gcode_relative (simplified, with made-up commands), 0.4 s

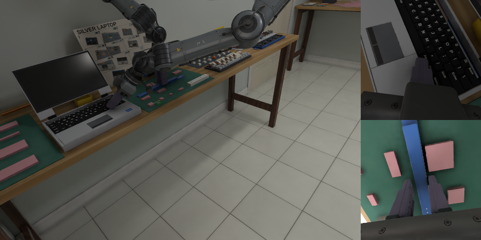R 244 -267 28, 1 -1 -100, -25 -97 0, 28. L 529 -305 41, 51 -52 -68, -71 -70 0, 0. Base. Camera 1021 334 446, -69 -46 -55, -51 86 -8

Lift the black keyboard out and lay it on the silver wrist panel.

T1 G91 G1 X36.0 Y-34.6 Z43.0 A0.4 B0.1 C-27.3 S39.7
